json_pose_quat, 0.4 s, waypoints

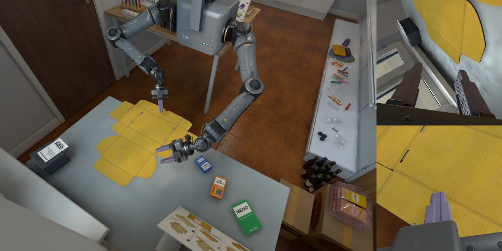R 458 -10 816, 53 41 -74, 62 -79 1, 0. L 746 195 890, 51 -74 -44, 26 61 -75, 50. Base. Camera 1093 488 1705, -55 -27 -79, -50 86 6
{"right": {"position": [0.458, -0.010, 0.816], "rotation": [0.114, -0.882, -0.305, -0.340], "gripper": 0.000}, "left": {"position": [0.746, 0.195, 0.890], "rotation": [0.299, -0.004, 0.847, -0.439], "gripper": 0.050}, "base": [0.000, 0.000, 0.000]}

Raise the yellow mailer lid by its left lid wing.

{"right": {"position": [0.462, -0.010, 0.778], "rotation": [0.116, -0.881, -0.309, -0.340]}, "left": {"position": [0.746, 0.195, 0.891]}}
